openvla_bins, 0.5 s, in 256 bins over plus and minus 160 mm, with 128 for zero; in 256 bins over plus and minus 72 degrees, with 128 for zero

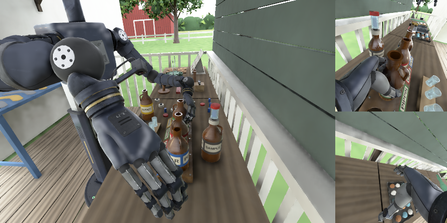R -35 117 283, 6 87 48, 76 27 -59, 96, tips 15 -26 115, 21 120 115, 4 120 116, -13 121 113, -28 116 93. L 68 26 852, -53 85 4, -55 -37 75, 82, tips 14 2 125, 20 -95 125, 3 -96 125, -13 -94 122, -28 -87 109. Base. Camera 583, -6 -87 -48

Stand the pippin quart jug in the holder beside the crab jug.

128 128 128 128 128 128 255 128 128 128 128 128 128 128 128 128 128 128 128 128 128 128 129 138 134 128 128 128 180 128 128 128 128 128 128 129 129 128 128 128 128 128 128 128 128 128 128
